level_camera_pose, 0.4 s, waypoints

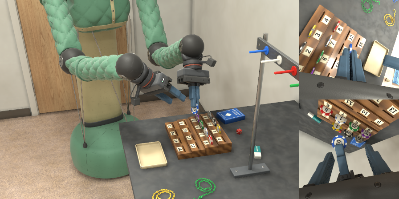R 67 604 1118, 71 68 17, -61 48 63, 59. L 135 628 1122, 1 79 -61, -87 -30 -40, 2. Camera 774, -2 47 88, 100 4 0
R517651529571568517439548563059 L534657530501579439413470460002

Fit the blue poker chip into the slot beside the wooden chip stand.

R508647528571568517439548563059 L550663522505586450404491475000
